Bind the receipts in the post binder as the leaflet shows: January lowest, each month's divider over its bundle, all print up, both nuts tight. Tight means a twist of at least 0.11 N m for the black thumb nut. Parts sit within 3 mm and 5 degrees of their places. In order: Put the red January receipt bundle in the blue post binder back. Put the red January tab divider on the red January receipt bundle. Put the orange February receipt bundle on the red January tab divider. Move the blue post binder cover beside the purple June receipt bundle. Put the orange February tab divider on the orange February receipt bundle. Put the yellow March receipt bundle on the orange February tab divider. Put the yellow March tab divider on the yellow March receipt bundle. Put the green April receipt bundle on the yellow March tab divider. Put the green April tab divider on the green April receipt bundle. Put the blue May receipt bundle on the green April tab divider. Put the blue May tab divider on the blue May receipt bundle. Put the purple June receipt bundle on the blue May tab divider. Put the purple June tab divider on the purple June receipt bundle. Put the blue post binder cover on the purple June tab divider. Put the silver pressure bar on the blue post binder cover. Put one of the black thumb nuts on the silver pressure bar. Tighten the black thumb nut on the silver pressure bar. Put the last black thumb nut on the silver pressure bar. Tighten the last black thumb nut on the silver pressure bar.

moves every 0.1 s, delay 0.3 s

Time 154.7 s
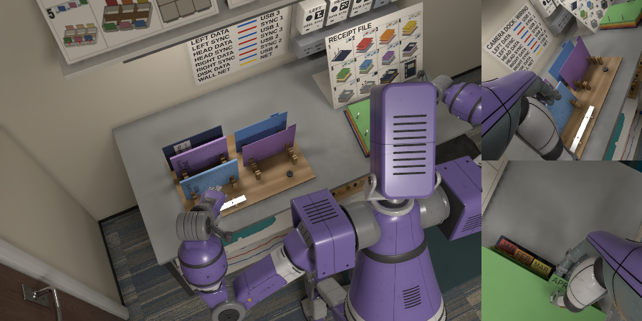C562 R636844478431572491569569521014t515533625i524562625m506561625r490540565e692773415 L472786360500600500479500402096t515512623i521394624m504394625r487393622e479800302

R476479490504489489500
R458487484505482491500
R449492481505478492500
R447492481505477493500
R446491483506477494500e478498524
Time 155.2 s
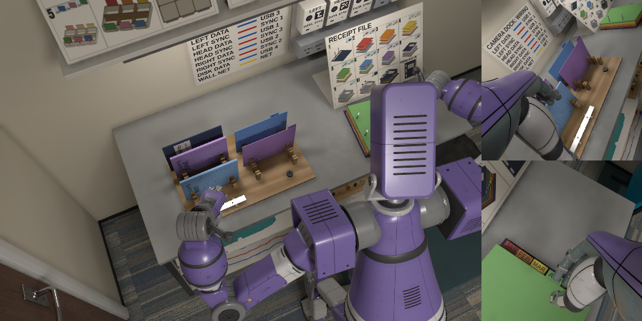C562 R633836475443582490575556533013t515533625i524561625m506561625r490540566e692770416 L472786360500600500479500402096t515512623i521394624m504394625r487393622e479800302

R446491484506478495500e473498526
R447491486506479496500e470498526
R447492487507480496500e467499526
R456493489506484497500
R467494492504488498500
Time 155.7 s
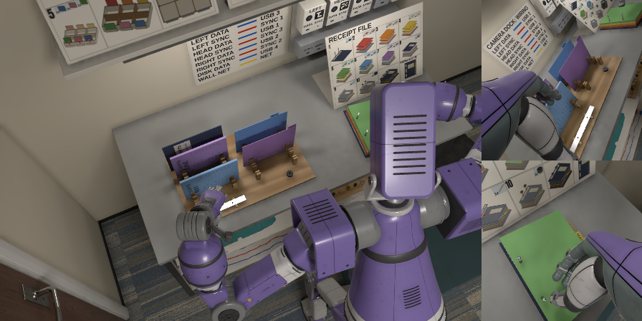C562 R606832465460589479560543568013t515533625i524561625m506561625r490540566e681770427 L472786360500600500479500402096t515512623i521394624m504394625r487393622e479800302

R483497496502493500500
R494499499
hold
hold
hold
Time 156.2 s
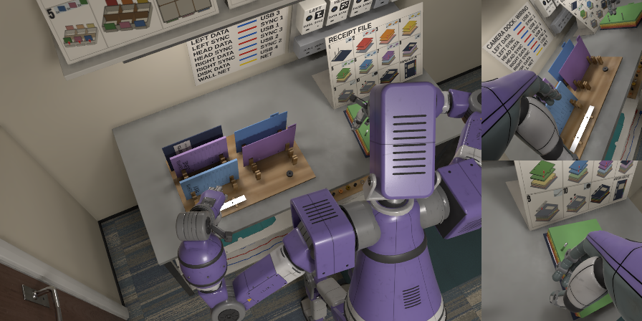C562 R589829460468592479544534583013t515533625i524561625m506561625r490540566e667770436 L472786360500600500479500402096t515512623i521394624m504394625r487393622e479800302

B500503500
B499508500
B498514500
B498520500
B498525500
B497529500
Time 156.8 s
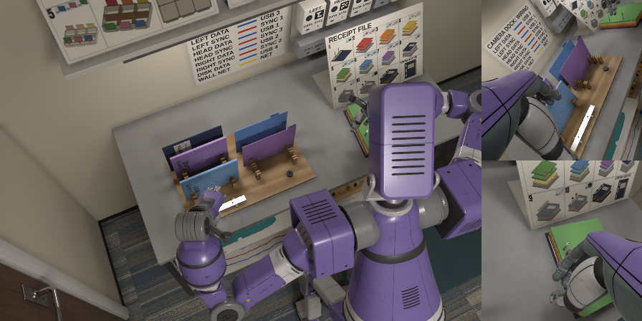C562 R587829459468592478544535583013t515533625i524561625m506561625r490540566e666770435 L471786359499600500479500402096t515512623i521394624m504394625r487393622e477800301

B497532499
B496534499
B496536500
B496537500
B496537500
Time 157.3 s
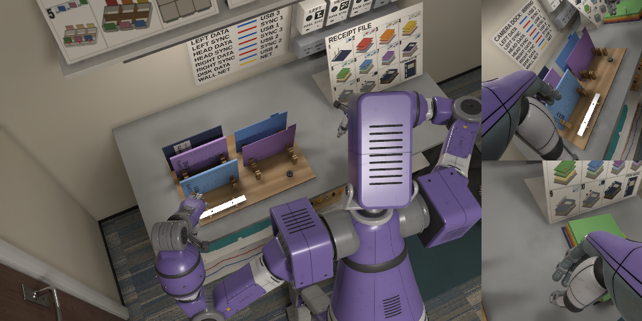C562 R574829453468592479544535583013t515533625i524561625m506561625r490540566e654770430 L457786353500600500479500402096t515512623i521394624m504394625r487393622e465800296

B496535500
B497533500
B497530499
B498526499
B498521500
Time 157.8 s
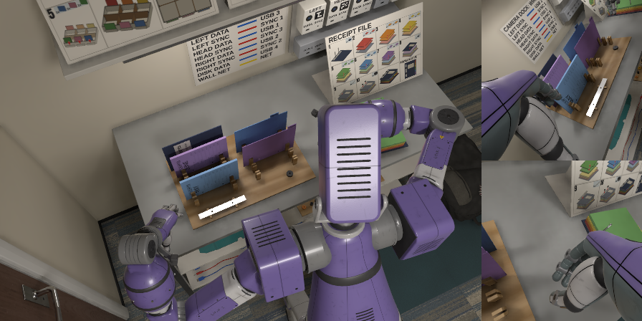C562 R556829445468592479545535583013t515533625i524561625m506561625r490540566e636770422 L439786345500600500479500402096t515512623i521394624m504394625r487393622e447800288

B498516500
B499510500
B500504500
hold
hold
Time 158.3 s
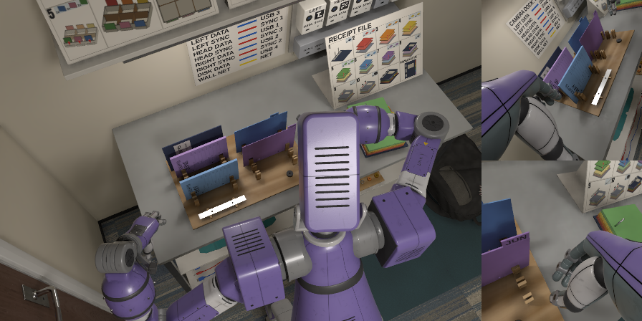C562 R545829440468592479545535582013t515533625i524561625m506561625r490540566e624770417 L428786341500600500479500402096t515512623i521394624m504394625r487393622e435800283

hold
hold
hold
hold
R488494497502496500500
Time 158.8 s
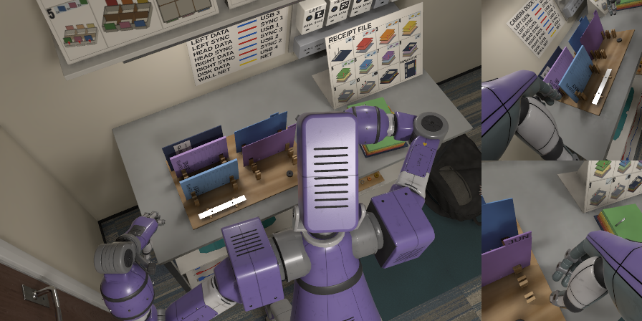C562 R545829440468592479545535582013t515533625i524561625m506561625r490540566e624770416 L428786341500600500479500402096t515512623i521394624m504394625r487393622e434800283

R474488494503491499500
R461482491505487498500
R454480490506485499500
R448480489506483499500
R448482488506484499500
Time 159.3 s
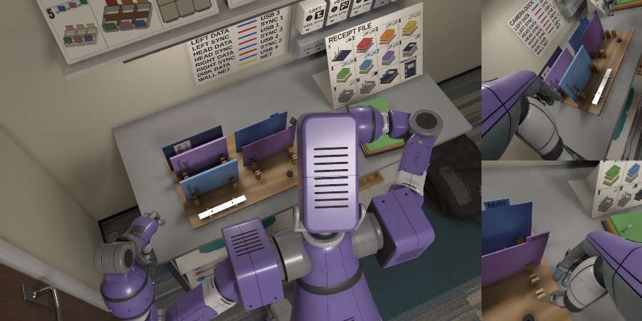C562 R538826439470593479538532587013t515533625i524561625m506561625r490540566e620769418 L428786341500600500479500402096t515512623i521394624m504394625r487393622e434800282

R448486487507484500500e456490510
R446489487507484501500e455491507
R446492486506484502500
R446495485506484502500
R446496484506484502500
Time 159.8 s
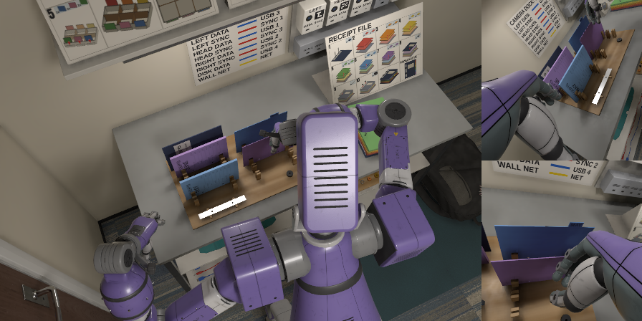C562 R511817431477596483510520597013t515533625i524561625m506561625r490540566e597765425 L428786341500600500479500402096t515512623i521394624m504394625r487393622e434800282

R446496484506484502500
R447496483506485503500
R449496483506486503500
R449496482506486504500
R451499482505486504500
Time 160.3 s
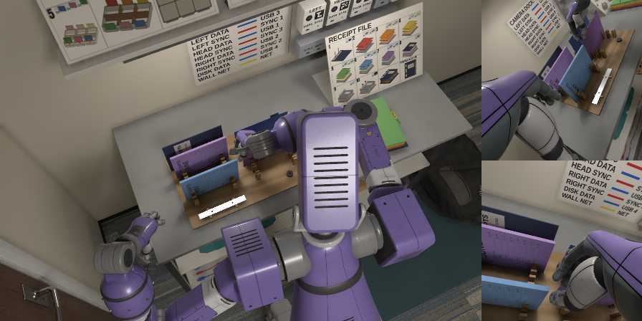C562 R483814422479597486481510598013t515533625i524561625m506561625r490540566e574763424 L428786341500600500479500402096t515512623i521394624m504394625r487393622e435800282

R464508487503490503500
R480516493502494502500e486515495
R492513497e494514498
R498506499
hold
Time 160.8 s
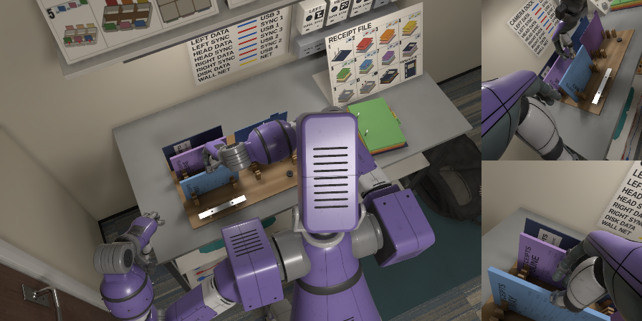C562 R460815413477597489459501591013t515533625i524561625m506561625r490540566e555764418 L428786341500600500479500402096t515512623i521394624m504394625r487393622e435800282

hold
hold
hold
R501500500
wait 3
R500507501t500503499i500499500
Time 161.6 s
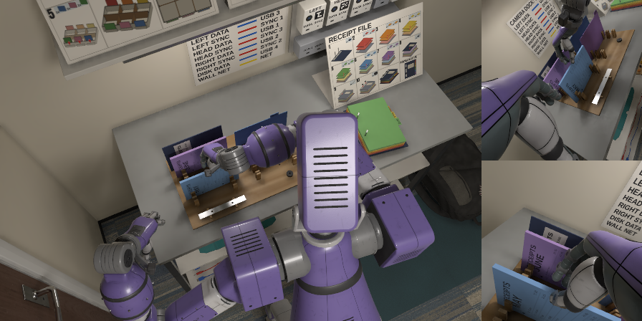C562 R459817413476597489458500591013t515533625i524561625m506561625r490540566e553767418 L428786341500600500479500402096t515512623i521394624m504394625r487393622e434800283

R500514501t500508498i499497499m500497499r500501498
R500517500t500503500i500499500m500499500r500501500e500513499
R500514500t500506498i499497499m500497499r500500499e500514499
R500508500t501509497i499496499m500496499r500500497e500510499
R500503500t501508498r500500497
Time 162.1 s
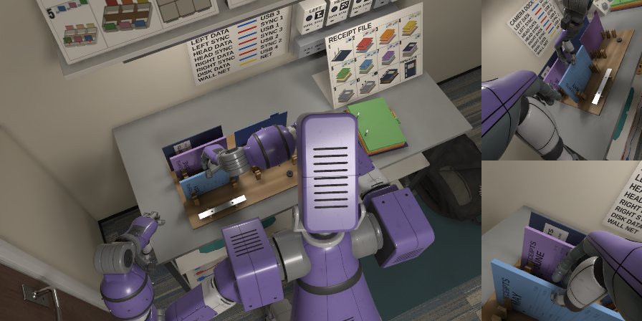C562 R459821413476597489458500591008t515537623i523559625m506560625r490540565e554769418 L428786341500600500479500402096t515512623i521394624m504394625r487393622e434800282

Rt500505498i500497499r500500497
Rt500504499m500498499r500500497
hold
Rt501513495i499493498m499494497r500500497
Rt502522490i498489496m499490495r500501498
Rt503523490m499489495r500501498
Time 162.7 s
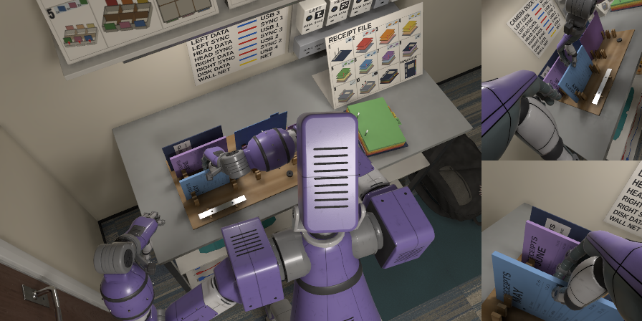C562 R459824413476597489458500591004t515539623i523558625m507558625r490540562e554773418 L428786341500600500479500402096t515512623i521394624m504394625r487393622e434800282

Ri498488496r500501498
Rr500501498
R500498500r500501498
R500488500i498488495
R500475500
R500463500
R500456500500501500500
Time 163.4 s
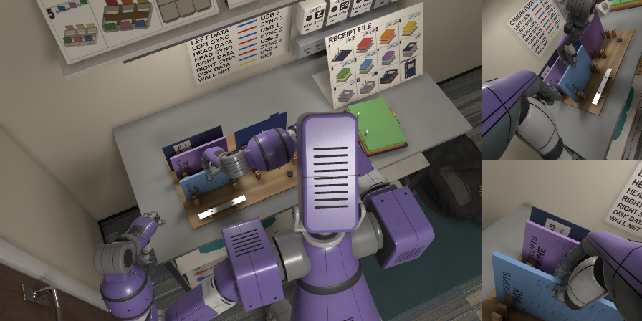C562 R459824413476597489458500591002t515540623i523557625m506558624r490542557e554773418 L428786341500600500479500402096t515512623i521394624m504394625r487393622e434800282

R500451500500505500500
R499447500500510500500e490459493
R499448499500513500500e490450489 Le500500499
R500449499500514500500e490449485
R501458499500511499500e492459485
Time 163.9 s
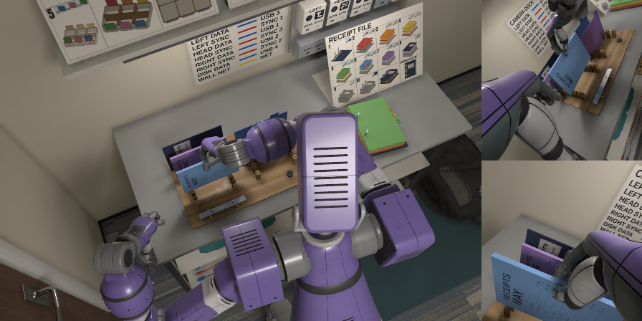C562 R459805413476596490461500592002t515540623i523557625m506557624r490542556e553762418 L428786341500600500479500402096t515512623i521394624m504394625r487393622e434800282

R501468500500509499500e496469487
R500483500e497481491
hold
R500499500
hold
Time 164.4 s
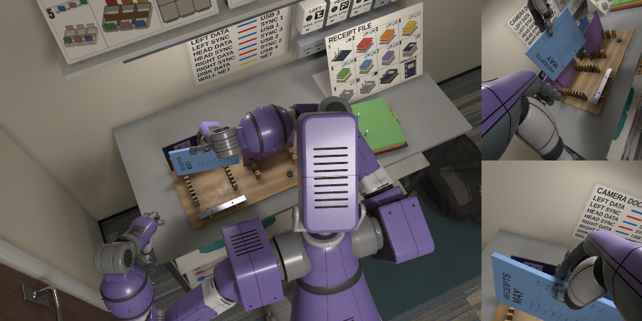C562 R459782413475597495482500598002t515540623i523557625m506557624r490542556e549740411 L428786341500600500479500402096t515512623i521394624m504394625r487393622e434800282

hold
B500497500
B501492500
B502486500
B502480500
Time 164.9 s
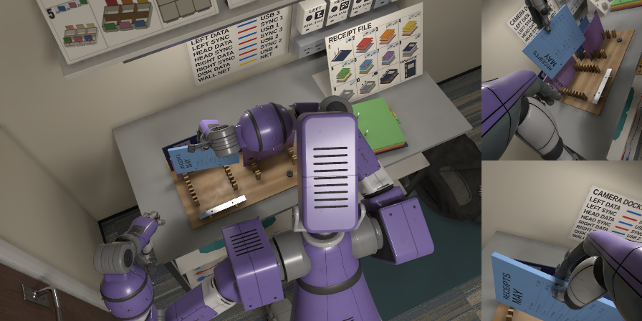C562 R459780413475597496483500599002t515540623i523557625m506557624r490542556e549738410 L428786341500600500479500402096t515512623i521394624m504394625r487393622e434800282

B502475500
B503471500
B504468500
B504465501
B504464501
